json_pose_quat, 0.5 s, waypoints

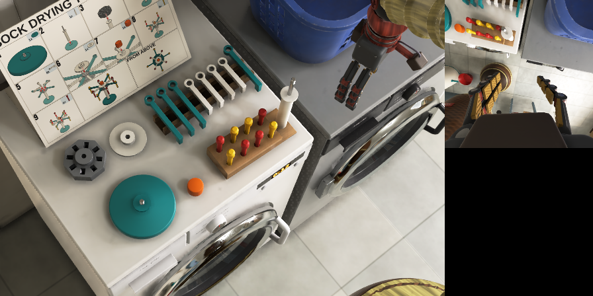R 419 -407 298, -1 0 -100, 1 -100 0, 88. Base. Camera 253 344 1496, 22 -35 -91, -78 -62 5
{"arm": {"position": [0.419, -0.407, 0.298], "rotation": [0.001, 1.000, 0.007, -0.007], "gripper": 0.088}, "base": [0.000, 0.000, 0.000]}

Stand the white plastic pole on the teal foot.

{"arm": {"position": [0.549, -0.369, 0.270], "rotation": [0.001, 1.000, 0.014, -0.002], "gripper": 0.058}}
